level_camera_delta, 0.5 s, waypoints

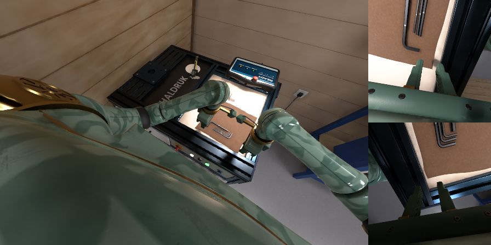R 256 507 167, 0 100 1, 59 -1 80, 30. L 100 510 287, -1 100 1, -59 0 -81, 26. Base. Head 34 60. Camera 1481, 0 87 50, 100 0 0

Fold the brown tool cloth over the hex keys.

R500500499500500500500 L501499501500500500500 B500500500
